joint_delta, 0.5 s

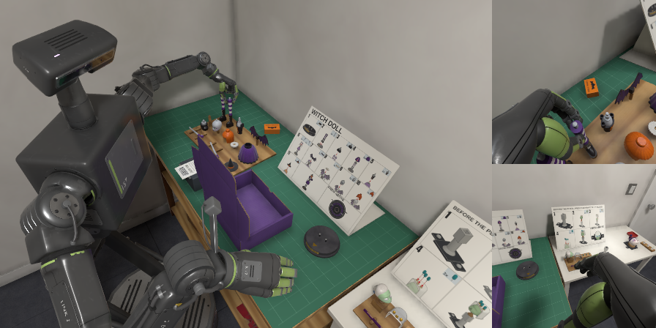R joints 42 46 -7 116 70 -94 47, 472 -233 349, 1 50 -86, 100 0 1, 96, tips 15 -12 123, 21 106 124, 4 106 125, -13 107 122, -28 104 102. L joints 132 115 -122 59 108 -65 -30, 254 718 151, 12 -33 -94, -92 -39 1, 12, tips 15 -32 124, 24 -60 125, 6 -59 125, -10 -40 64, -21 -40 58. Torso joints 459. Base. Camera 485 -584 954, -9 73 -68, 99 11 -1

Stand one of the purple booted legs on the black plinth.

L478498537515492486519488t501488497i499507498m500506498r500500494l500500496 B500500500
